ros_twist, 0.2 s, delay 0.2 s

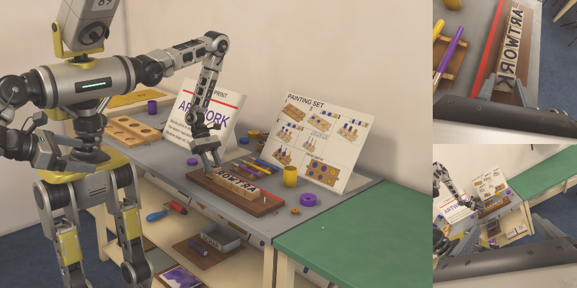R 388 -172 1141, 10 92 -38, 97 -18 -18, 110. L 170 417 856, 63 -6 -77, 1 -100 9, 39. Base. Camera 1381 -580 1579, -71 59 -37, 64 77 0

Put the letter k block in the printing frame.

right_twist: {linear: {x: 0.000, y: 0.000, z: 0.000}, angular: {x: 0.00, y: 0.00, z: 0.00}}
right_gripper: {position: 0.110}
left_twist: {linear: {x: -0.001, y: 0.004, z: -0.007}, angular: {x: 0.08, y: -0.01, z: 0.00}}
left_gripper: {position: 0.029}
cmd_vel: {linear: {x: 0.000, y: 0.000}, angular: {z: 0.00}}
